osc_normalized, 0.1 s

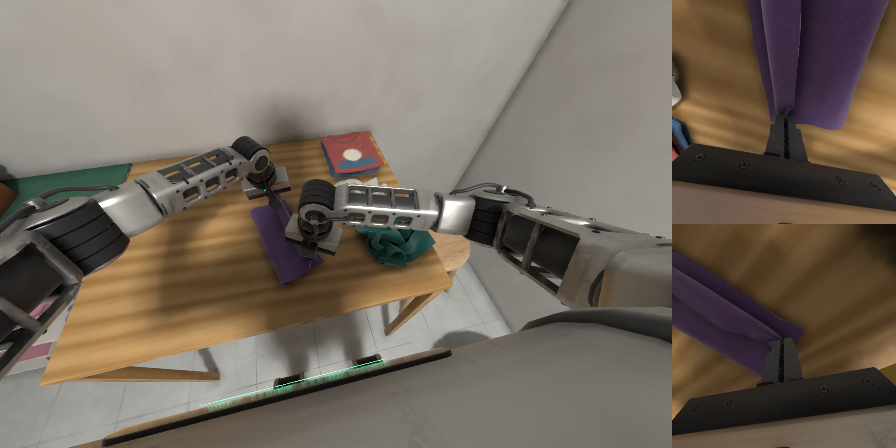R 376 -10 41, 5 13 -99, -45 -88 -14, 3. L 573 65 40, 25 -6 -97, -3 100 -7, 3. Base. Head -12 55. Camera 111 -15 541, 56 -12 -82, -21 -98 0

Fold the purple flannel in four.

[0.007, -0.014, -0.041, 0.000, 0.000, 0.000, 0.91, 0.007, -0.016, -0.039, -0.014, -0.008, 0.022, 0.91, 0.000, 0.000, 0.000, 0.000, 0.000]
